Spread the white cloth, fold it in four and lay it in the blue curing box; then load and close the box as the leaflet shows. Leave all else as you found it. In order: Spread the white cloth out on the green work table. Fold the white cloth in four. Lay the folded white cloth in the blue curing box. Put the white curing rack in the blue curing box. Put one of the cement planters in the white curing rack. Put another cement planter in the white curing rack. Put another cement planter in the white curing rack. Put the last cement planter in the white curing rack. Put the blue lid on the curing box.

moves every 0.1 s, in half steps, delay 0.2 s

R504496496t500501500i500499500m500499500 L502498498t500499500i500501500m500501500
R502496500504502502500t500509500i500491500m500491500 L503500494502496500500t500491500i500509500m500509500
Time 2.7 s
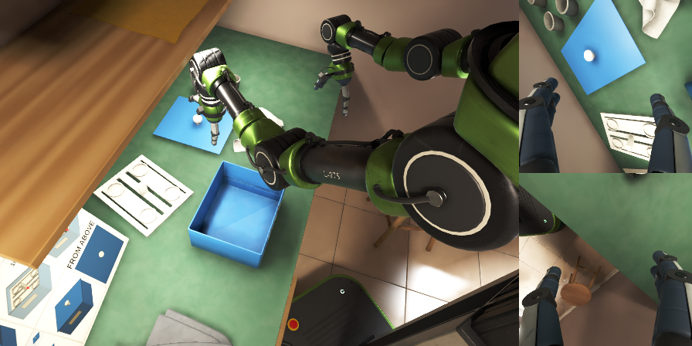C554 R584696477500600500448500585126t500425646i512574647m488574647e616609421 L476689434475588541546548425126t500575645i512426647m488426647e527626350

R497494508508506503500t500512500i500488500m500488500 L504502485506492501500t500488500i500512500m500512500
R492492521517512508500t500511499i500489499m500489499 L511504471512484501500t500489500i500511500m500511500
R486488536523518512500t500510499i500490499m500490499 L515506456518474502500t500489500i500511500m500511500
R484486542530522515500t500511500i500489500m500489500 L520504443522468502500t500489500i500511500m500511500
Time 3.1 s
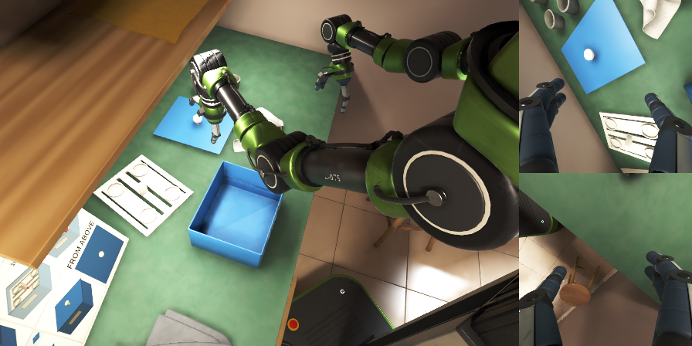C554 R583696478499600503450497586111t500435646i512563647m488563647e616611420 L477689433474587542548549427111t500565646i512436647m488436647e528627349

R483482544532524519500t500512500i500488500m500488500 L523500437524464499500t500489500i500511500m500511500
R486480538532526521500t500512500i500488500m500488500 L527492433524464497500t500489500i500511500m500511500
R490474533530528521500t500512500i500488500m500488500 L529486430524464495500t500489500i500511500m500511500
R495468525528528521500t500512500i500488500m500488500 L531480430524464495500t500489500i500511500m500511500
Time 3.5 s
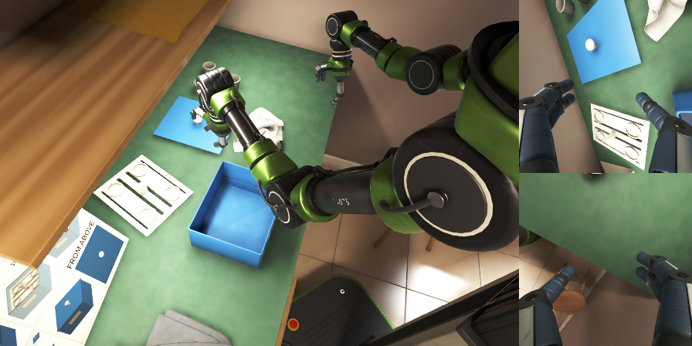C554 R580693486491597521463477590083t500449645i512550647m488550647e619617417 L480690424465581547560558445085t500552646i512449647m488449647e535638336

R500464518528530521500t500512500i500488500m500488500 L533474430525462493500t500489500i500511500m500511500
R507460509526530521500t500512500i500488500m500488500 L537468432525464491500t500489500i500512500m500512500
R512456499525530523500t500512500i500488500m500488500 L539462431523464489500t500488500i500512500m500512500
R517452490523530526500t500502500i500499500m500499500 L539458431523464487500t500488500i500512500m500512500
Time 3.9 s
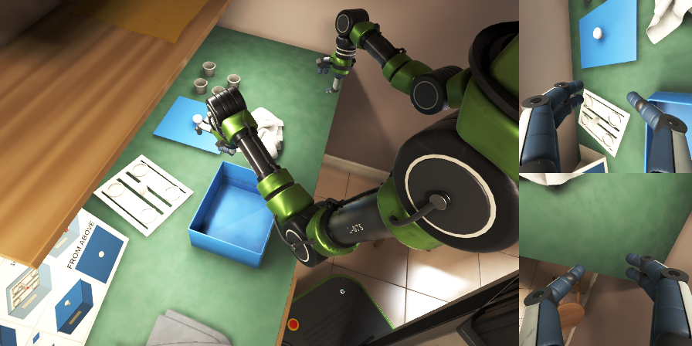C554 R579688492485591540483458589054t500464646i512535647m488535647e624626410 L485686412457575549572562469058t500538646i512463647m488463647e544646321

R520450480521530526500t500510497i500492498m500492498 L539454433523464485500t500494498i500505499m500505499
R525446469519532526500t500505500i500496500m500496500 L539454435523466485500t500482494i500514496m500514496
R528444461517532526500 L540452439522466483500t500495499i500504499m500504499
R533444452515532529500t500503500i500498500m500498500 L540452441520466482500t500488497i500510498m500510498
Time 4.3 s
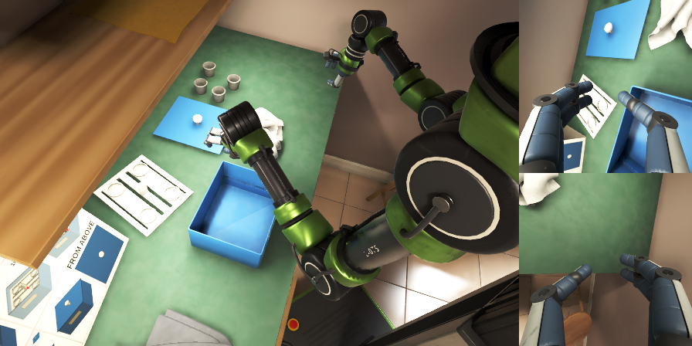C554 R581679490481582555507446584035t500474644i512527646m488527646e631635399 L492678400451572550581558494034t500526645i512474646m488474646e552650307

R536444444511532529500t500516495i500487497m500487497 L540450443520468478500t500506503i500497502m500497502
R539446433507532529500t500501500i500499500m500499500 L541452449520468478500
R540446425503532532500t500495502i500501501m500501501 L541454453519468476500
R539450419502532532500 L540458457517470474500
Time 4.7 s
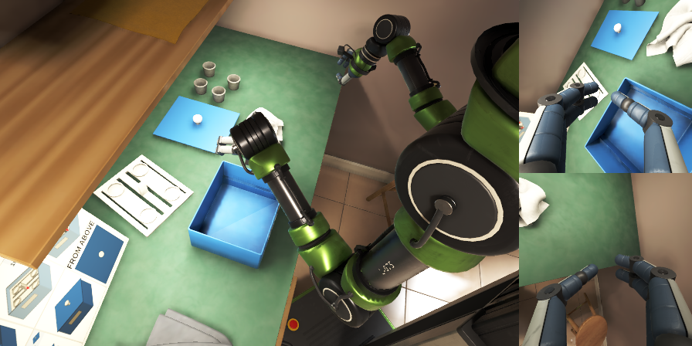C554 R587669482480573565532442575018t500484643i512519645m488519645e639643386 L498670390450572548586548518021t500519644i512481646m488481646e560651296

R541454415497532530500t500496501i500502501m500502501 L540460461515472472500
R539458411493532531500 L538462466515472470500
R538462407489530531500 L539466472515472468500
R534468408485530530500 L536470476512474466500
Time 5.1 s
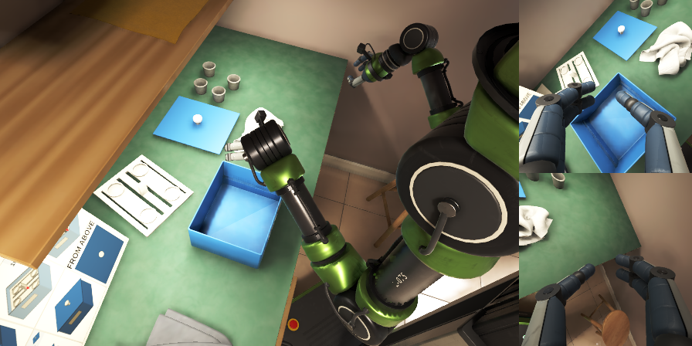C554 R594661468480569569557451566029t500476646i512522647m488522647e647649371 L506663383453575547587531538029t500524646i512478647m488478647e566650289

R532474408481528528500 L536474480510476467500
R527482413479528528500 L534478484510476465500
R523488415475526527500 L533484486508478465500
R519494419473524525500 L527488491506480467500
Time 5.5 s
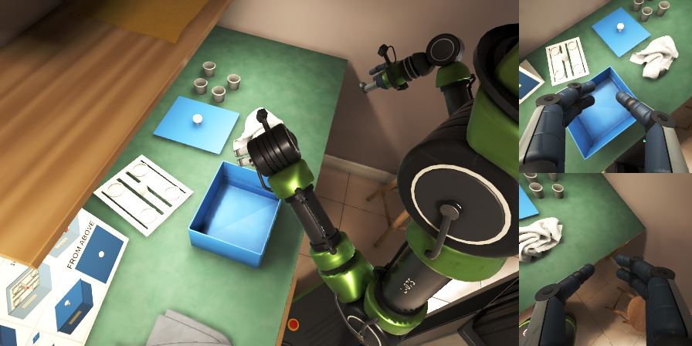C554 R600655452479572566575469558030t500476646i512523647m488523647e653651357 L512658379461580546584510554029t500524646i512478647m488478647e569650286

R514498426470524523500 L521492494505486475500
R509500433468522524500 L514494496502490484500
R505504439468522522500 L508496497501496492500
R502504449472518519500
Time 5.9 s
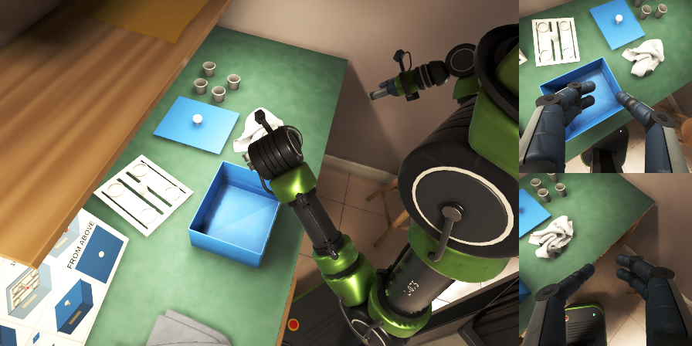C554 R603654438477579557587490548030t500476646i512523647m488523647e658650345 L517656377471585545577493563029t500524646i512478647m488478647e571649285

R500504464477514515500
R500502478485508510500
R501500490
R502500496
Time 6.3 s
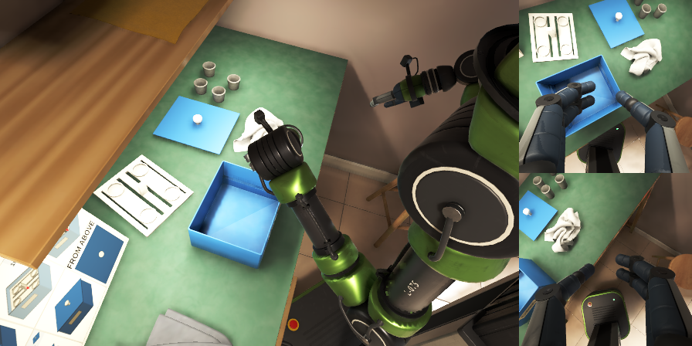C554 R603655430473585546592508539030t500476646i512523647m488523647e660649339 L517656377473585545576490564029t500524646i512478647m488478647e571649285

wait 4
R502498498
L502498496
hold
hold
hold
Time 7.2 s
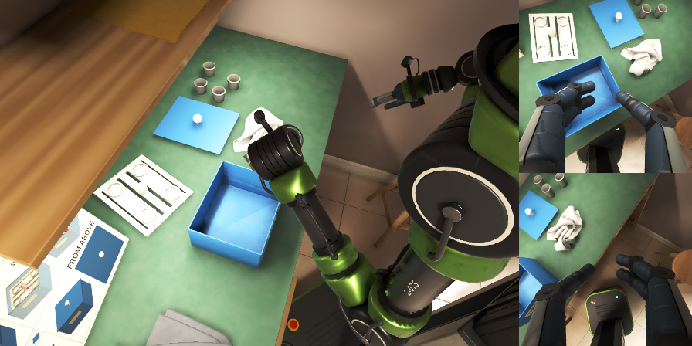C554 R603655429473585545592509538030t500476646i512523647m488523647e660649338 L517656377473585545576491564029t500524646i512478647m488478647e571649285

B501499501
B505495509
R502500498 B512489522
B521481536
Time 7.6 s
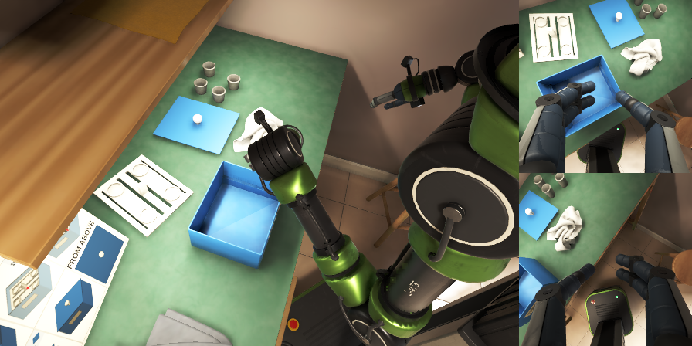C554 R603655429472585545592509538030t500476646i512523647m488523647e660649339 L517655377473585545576491564029t500524646i512478647m488478647e571649285

B529474548
L501502512 B535469559
B540466567
B543464571
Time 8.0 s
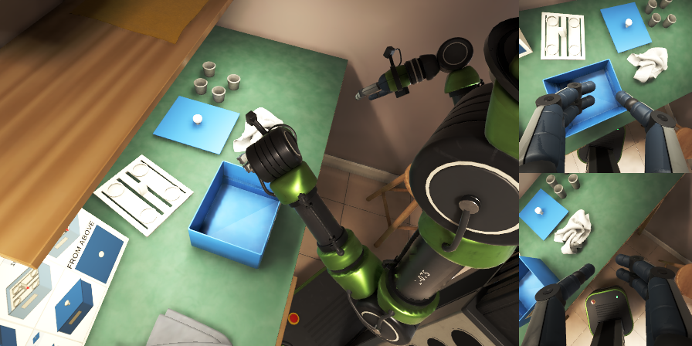C554 R591655439467585541587509549030t500476646i512523647m488523647e659649353 L512655377468585541568490573029t500524646i512478647m488478647e576649291

B544464573
B542465571
B539467567
B535470559
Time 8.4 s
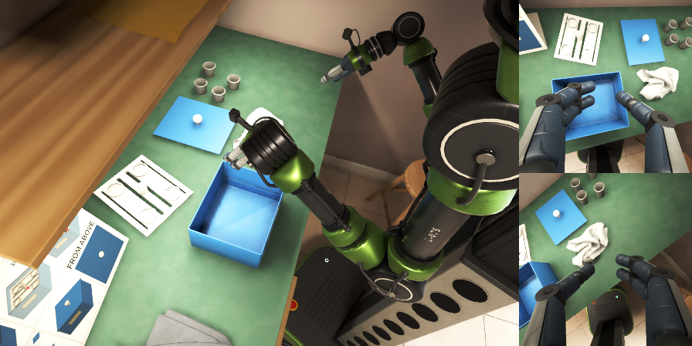C554 R566655455459585533574510567030t500476646i512523647m488523647e651649385 L502655378459585533550491586029t500524646i512478647m488478647e583649306

B529475549
B521481536
B512489522
B504496509
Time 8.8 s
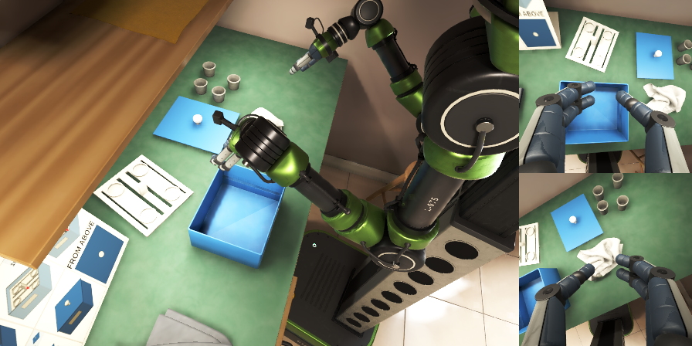C554 R544656464454585525561510578030t500476646i512523647m488523647e639649410 L494656377455585526535491593029t500524646i512478647m488478647e586649320

hold
hold
hold
hold
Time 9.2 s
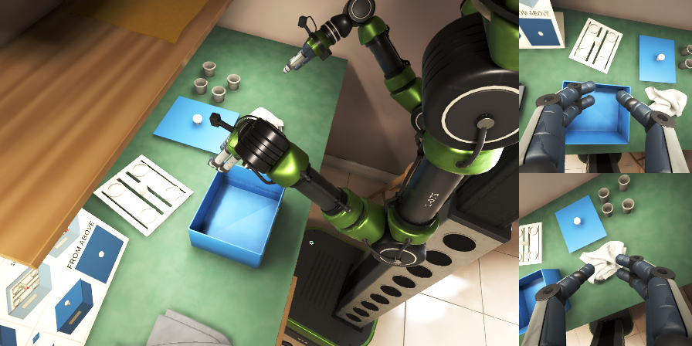C554 R541655463453585524559509580030t500476646i512523647m488523647e636649414 L494655375454585525533491594029t500524646i512478647m488478647e587649323

hold
hold
R502498500
hold
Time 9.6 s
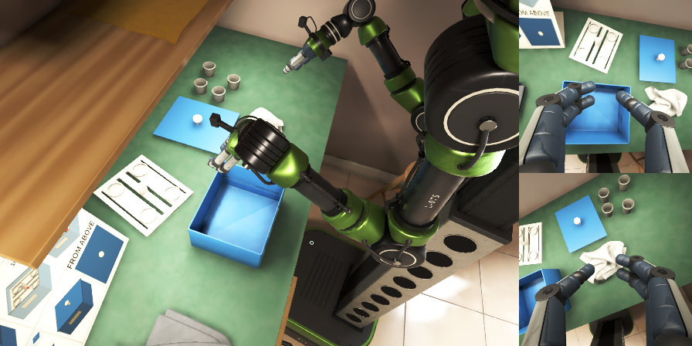C554 R540656463454585524559510580030t500476646i512523647m488523647e636649415 L493656375454585525533491594029t500524646i512478647m488478647e587649323

hold
hold
hold
Rt500501500i500499500m500499500 L502502502t500499500i500501500m500501500
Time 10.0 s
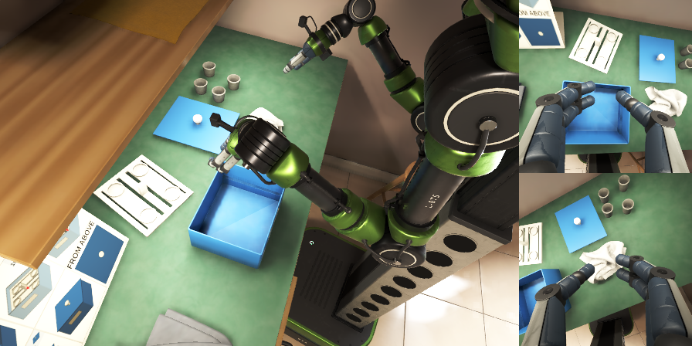C554 R541655463454585524559509580030t500476646i512523647m488523647e636649415 L493655375454585525533491594029t500524646i512478647m488478647e587649323

R500508504502494498500t500505500i500494500m500494500 L504510514498500498500t500495500i500505500m500505500
R501518508505488493500 L507524529495502494500
R502534514509480487500t500505500i500494500m500494500 L510546553493502489500t500495500i500505500m500505500
R500546520510472483500t500503499i500497499m500497499 L514566573490504485500t500496499i500503499m500503499
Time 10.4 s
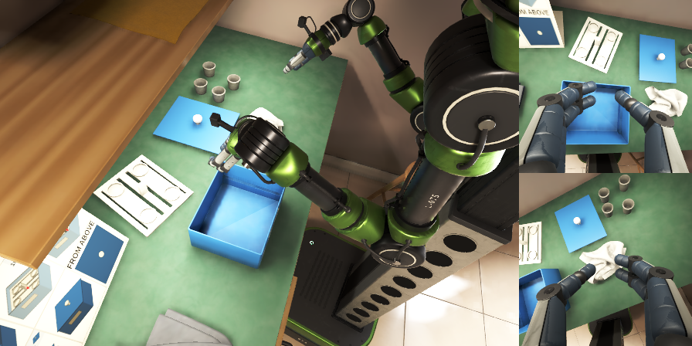C554 R540656464454585524558509581024t500479646i512520647m488520647e635649415 L493657376454586524533491594024t500521646i512480647m488480647e587649323

R499556526512466481500t500510496i500492497m500492497 L516578589490504481500t500489496i500509497m500509497
R497558528512464481500t500502499i500498499m500498499 L516582593490504481500t500497499i500503499m500503499
R499560528514464480500t500506498i500495498m500495498 L516582595488504481500t500493497i500506498m500506498
R499560526514464480500t500509496i500492497m500492497 L518582593488504481500t500502501i500498501m500498501
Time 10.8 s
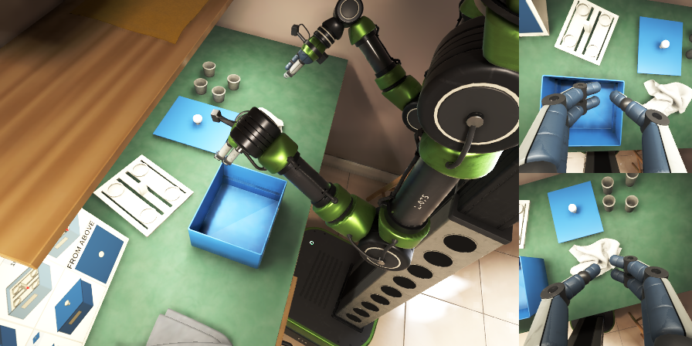C554 R540665467458588522544498590009t500486643i512513645m488513645e631650418 L496668389463591519534494594008t500513643i512487645m488487645e581650322

R501560526514464482500t500510496 L518582593490504481500t500504502i500497502m500497502
R501560524514466484500t500495503i500504502m500504502 L518582593490504479500
R499558526515468486500t500490505i500508504m500508504 L518582593490504479500
R499558526517470488500 L516580593490504479500
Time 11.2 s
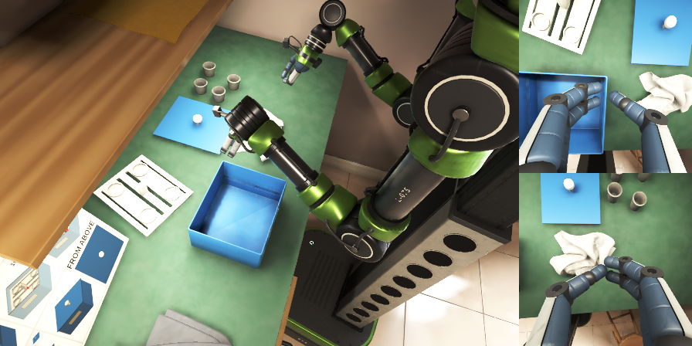C554 R540676472464591521522486597000t500494640i512506643m488506643e626651423 L499684406475596513535497593011t500514644i512486646m488486646e572651327

R499558526517470490500 L516580593490504481500
R501560524517470490500 L516580593490506481500
R501560524517470490500i500501500m500501500 L518582593492506481500
R501560524517470488500 L516578589492504481500
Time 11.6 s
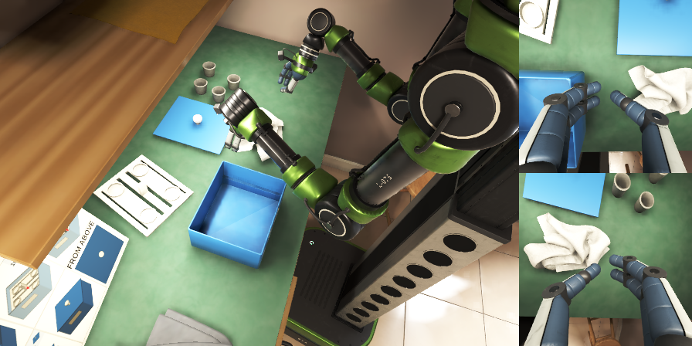C554 R539686477466591524502476597013t500484645i512514647m488514647e623651426 L502698422487599506537499593013t500516645i512485647m488485647e562650338

R499558526515468488500 L514564573492502485500
R499558526515468486500 L510546551495502489500
R499558526512466485500 L507526527
R499558524512466483500
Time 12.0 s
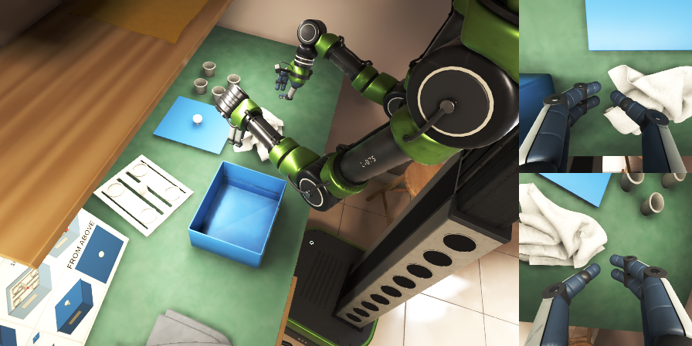C554 R539697482468591526482467593014t500484645i512515647m488515647e620651428 L504712437498600500539501592013t500516645i512485647m488485647e552645352

R498558522510464481500
R498556522508466479500
R500546520506472483500
R500532514503480488500
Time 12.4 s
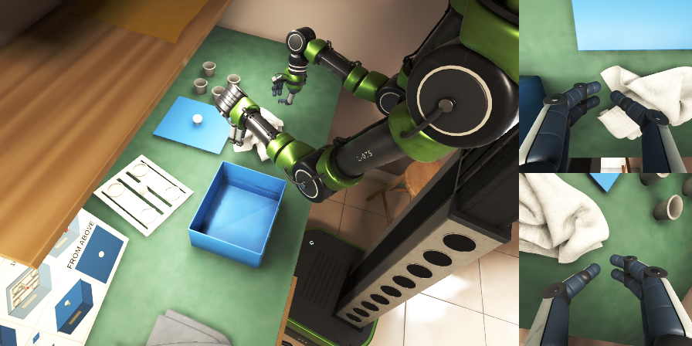C554 R539708487472592526459464584014t500484645i512515647m488515647e615650432 L505714440500600500540500592013t500516645i512485647m488485647e550644356

R501518508501488492500
hold
hold
hold
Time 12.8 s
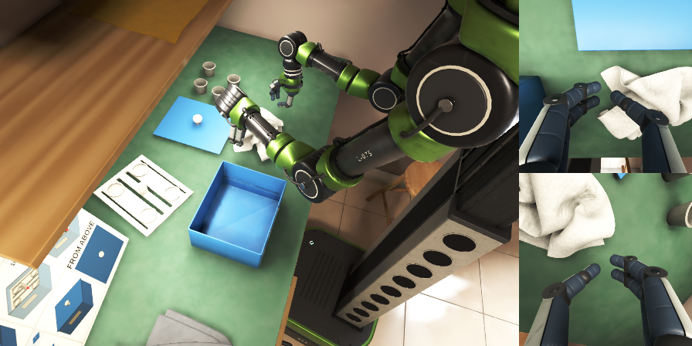C554 R539714490476594524447467578014t500484645i512515647m488515647e610649435 L505714440500600500540500592013t500516645i512485647m488485647e550644356

hold
R500498498
R498498498
hold
hold
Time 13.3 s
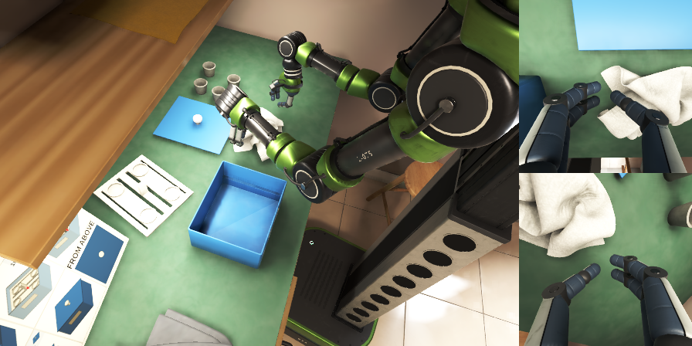C554 R539714490476594524446467578014t500484645i512515647m488515647e610649436 L505714440500600500540500592013t500516645i512485647m488485647e550644356

R500498498
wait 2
R502504498500502500500 L502504498
R502512498498504498500 L502510496
R500522498491504493500 L499518494
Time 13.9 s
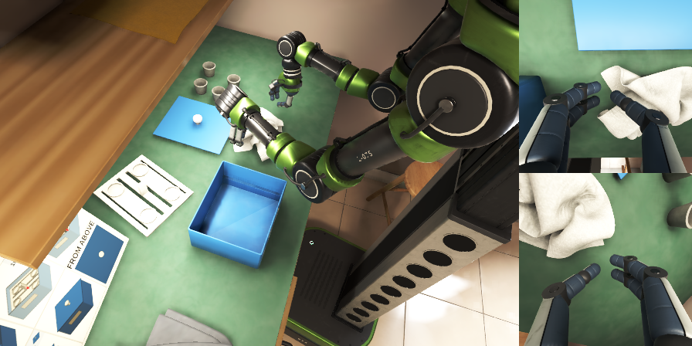C554 R538714490476594524446467578014t500484645i512515647m488515647e610649436 L505714440500600500540500592013t500516645i512485647m488485647e550644356

R498530498487504487500 L499526494
R498538496482504482500 L499532494
R496540496480504480500 L499534494500500498500
R493538491480504482500 L502540496
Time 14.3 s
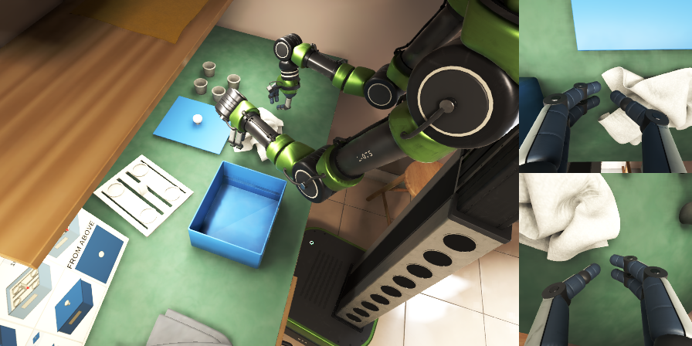C554 R538718489481596519447474581014t500484645i512515647m488515647e607648438 L505718439500600500540500592013t500516645i512485647m488485647e550644356

R490536485482502484500 L502542500
R490532485484502486500 L502540500
R495526492487500487500 L502534498
R507514509489500489500 L498522484
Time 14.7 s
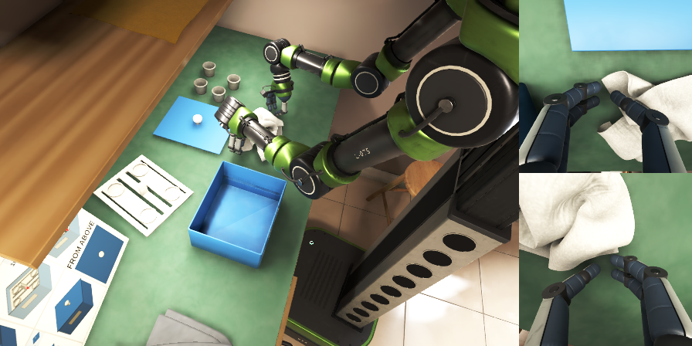C554 R537726488493599508446490584014t500484645i512515647m488515647e598645445 L505725439501600500540500592013t500516645i512485647m488485647e548643357

R519506528491500493500 L493510469
R529504541 L489506455
R533502547500502500500 L488506449
R534502549506502503500 L488504449
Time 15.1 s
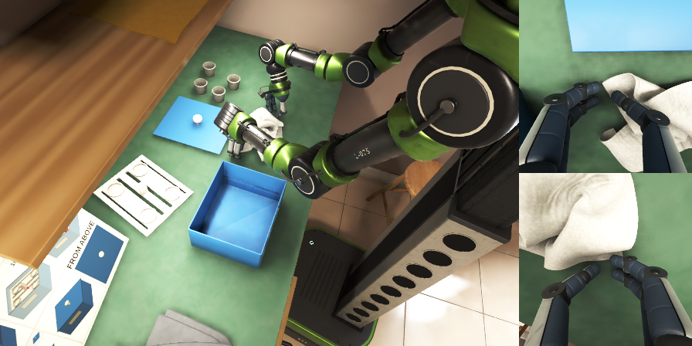C554 R538728490499600501446499584013t500484645i512514646m488515647e591641451 L504728437501600501540499592015t500517645i512485647m488485647e548642358

R531498545511504507500i500502501 L489500451
R523478530517506512500t500500501 L494484466t500498500
R513458511522510516500t500495501i500506500m500505500 L498466484t500503500i500495500m500495500
R504448496520516518500t500488500i500512500m500512500 L502456498498498502500t500512500i500488500m500488500
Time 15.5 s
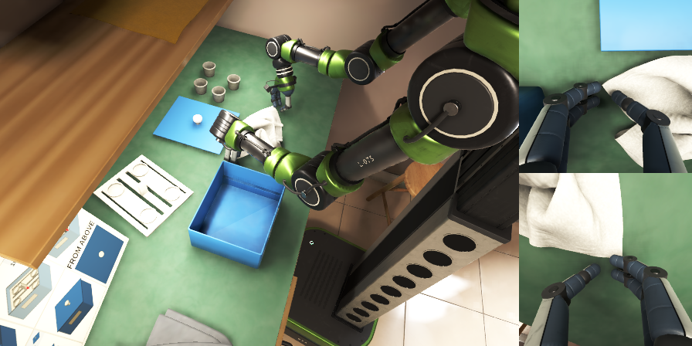C554 R543728498496600504448495585014t500484645i512515647m488515647e593641454 L502728429501600501540499592015t500517645i512485647m488485647e549645352

R499452490516524516500 L504460504500496502500t500511500
R495468490507532513500 L505474506500494500500
R493482493501538512500 L503486508500492500500
R491490495495540509500 L501490508500492500500
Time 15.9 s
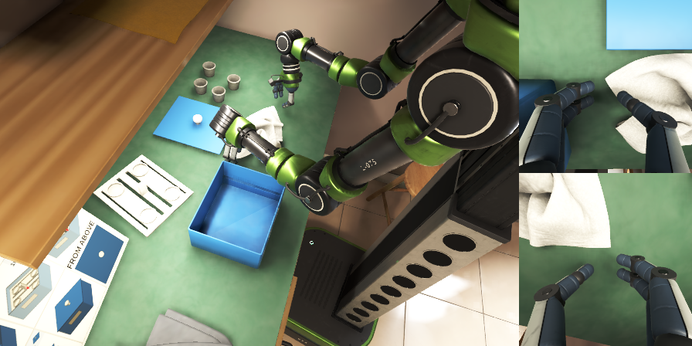C554 R544720498488598516459480589034t500473646i512525647m488525647e603646446 L502722428500600500539500592034t500527645i512475647m488475647e551646350

R491492495493540507500 L503492508500490500500
R491490495492540505500 L505492508500490500500
R491490493490540503500 L505494506500492500500
R491490493490540501500 L505492506500492500500
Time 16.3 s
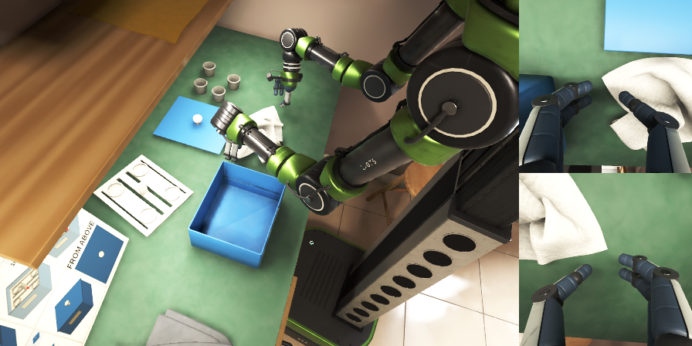C554 R542718498487598516482481597038t500472645i512527647m488527647e605647444 L502720430500600500534500594037t500528645i512473647m488473647e552646350

R491490493490542501500 L505492506500492500500
R491490493490542501500 L503492508500490500500
R491490493490542501500 L503492508500490500500
R491490495490540501500 L503492508500490500500
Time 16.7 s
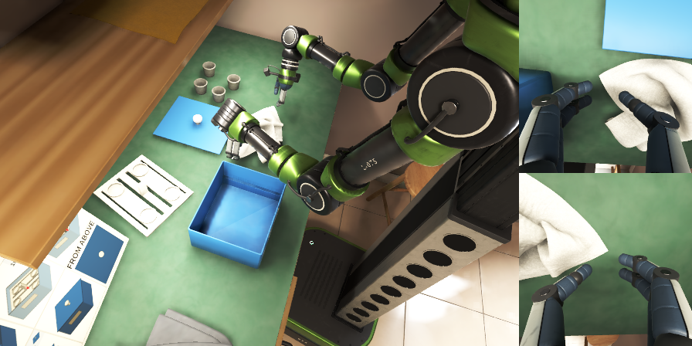C554 R540717497490599514507487599038t500472645i512527647m488527647e606647444 L503719431500600500529500596037t500528645i512473647m488473647e552646350

R491492495490542503500 L505492506500492500500
R493492493492542503500 L505494506500492500500
R493490493494542501500 L505494506500492500500
R491490493494542501500 L505492508500490500500
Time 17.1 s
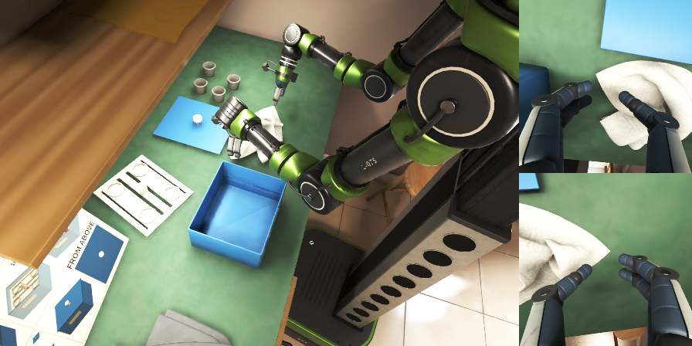C554 R538716496492599510532493594038t500472645i512527647m488527647e606647444 L503718433500600500523500597037t500528645i512473647m488473647e553646350

R491492493494540501500 L505492508502492502500
R493492495494534501500 L503494506502492502500
R495494494496524500500 L502496502
R498496496498514500500
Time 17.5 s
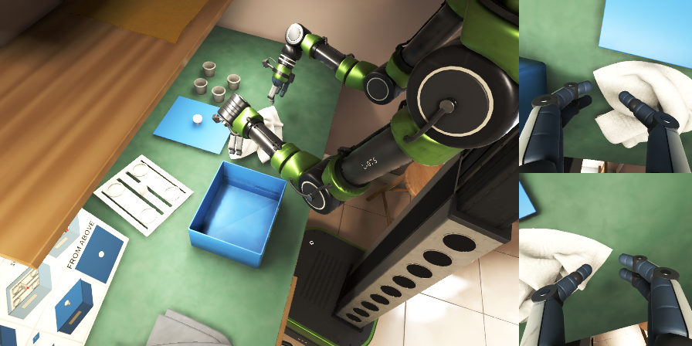C554 R537714495494600508555497583038t500472645i512527647m488527647e608648442 L504717435500600500518500598037t500528645i512473647m488473647e553646350

hold
hold
hold
hold
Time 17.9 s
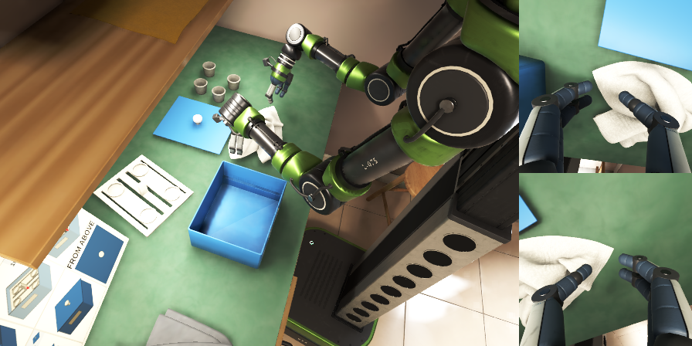C554 R536714495495600507562498578038t500472645i512527647m488527647e608648441 L504716435500600500516500599037t500528645i512473647m488473647e554646350

hold
hold
R504498498
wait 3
R498500496500506500500t500499500i500501500m500501500 L498498502500494500500t500501500i500499500m500499500
R491500495498514500500 L496500504500486500500
R485504492496528498500m500501500 L493504511500474500500
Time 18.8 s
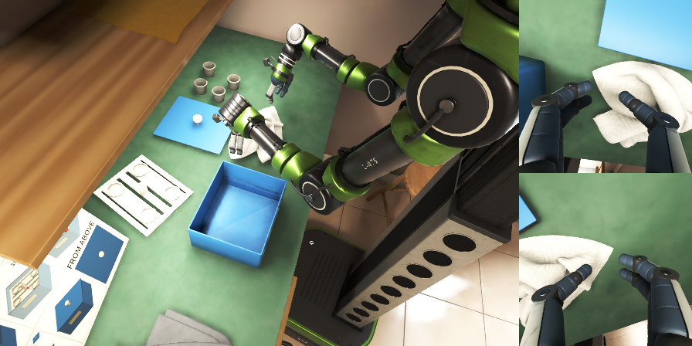C554 R537714495495600507562498578038t500472645i512527647m488527647e609648441 L504716435500600500516500599037t500528645i512473647m488473647e554646350

R479506488492538497500 L490506515500466500500
R476508486492544497500 L488508519500460500500
R474510485492544497500 L488510519500458500500
R478528486494538497500 L490524515500462500500
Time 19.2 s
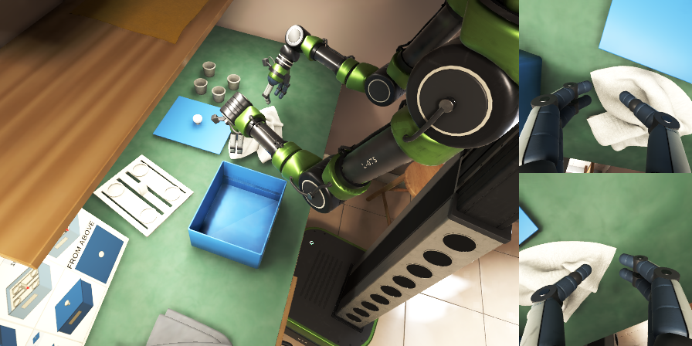C554 R534715494497600505572499569039t500471645i512528647m488527647e608648441 L502717437500600500503500600039t500529645i512472647m488472647e553646351

R483546490496530498500 L491538513500470500500
R489558493498518498500 L495546507500482500500
R496558496 L498546502
R500544498 L500536498
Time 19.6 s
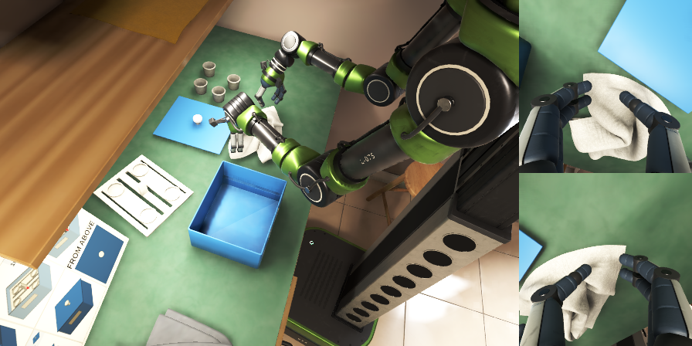C554 R530719492500600501587500550039t500471645i512528647m488528647e607648441 L500721440501600500480501598039t500529645i512472647m488472647e552645354

R502530498 L502524498
R502514496 L502512498
R499504494 L504506500
R497504488m500501500 L507506505
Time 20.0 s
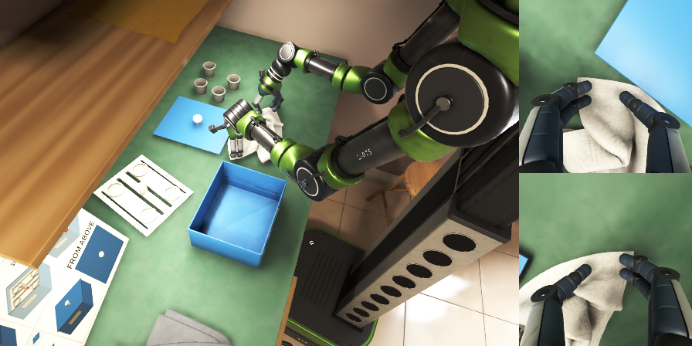C554 R530728491500600500588500547039t500471645i512528647m488527647e605647442 L500728441501600500477501597039t500529645i512472647m488472647e551644357

R492504483 L509506513
R492504479 L514506517
R492504479 L514506515
L511506509t500501500
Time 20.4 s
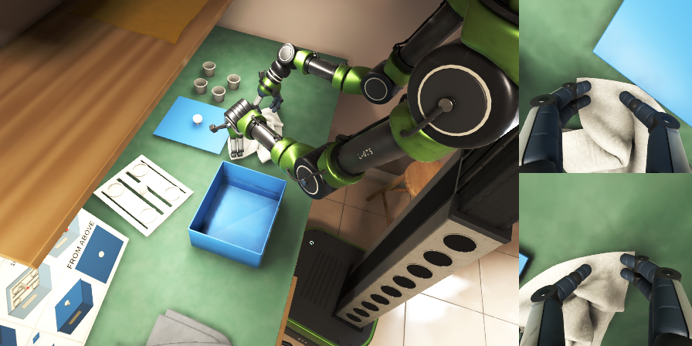C554 R529728490500600501588499547041t500471645i512529647m488529646e605647442 L500728442500600499477501597040t500529645i512471646m488471647e550643358

Ri500498500m500498500
Ri500497500
Rt500504500i500495500m500496500 Lt500496500i500505500m500505500
Rt500505500m500495500
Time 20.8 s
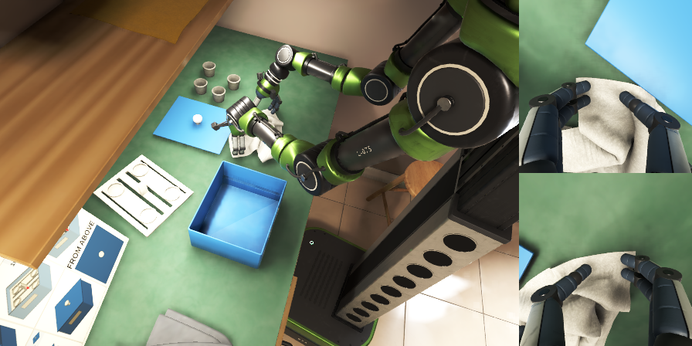C554 R528728488500600501588499547041t500471645i512530647m488530646e605648441 L501728444500600499477501597041t500529645i512471647m488471647e550642360

Rt500505500i500495500 Lt500495500
Rt500505500i500495500m500495500 Lt500495500i500505500m500505500
Rt500505500i500495500m500495500 Lt500495500i500505500m500505500
Rt500505500i500495500m500495500 Lt500495500m500505500
